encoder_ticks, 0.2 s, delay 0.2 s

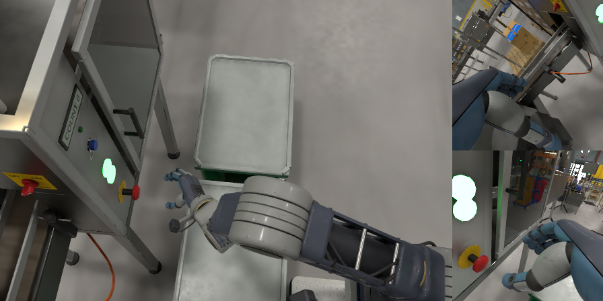R joints 6 53 -9 120 34 -51 49, 729 -337 1015, 67 -6 -74, 12 -97 19, 53, tips 12 7 104, 18 72 105, 3 72 105, -10 73 102. L joints -4 -12 17 117 -14 41 30, 565 5 1370, 0 0 -100, -100 0 0, 81, tips 13 10 103, 18 -89 104, 3 -89 105, -11 -90 102. Torso joints 707. Camera 553 -10 2005, 4 -42 -91, -99 -10 0
2117,2648,1949,3408,2437,1468,2606,53,12,7,104,18,72,105,3,72,105,-10,73,102,1998,1910,2236,3378,1883,2512,2387,81,13,10,103,18,-89,104,3,-89,105,-11,-90,102,707

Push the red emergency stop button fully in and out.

2175,2813,2021,3292,2377,1326,2804,52,12,7,104,18,72,105,3,73,105,-10,73,102,1998,1910,2237,3378,1883,2512,2387,81,13,10,103,18,-89,104,3,-89,105,-11,-90,102,707
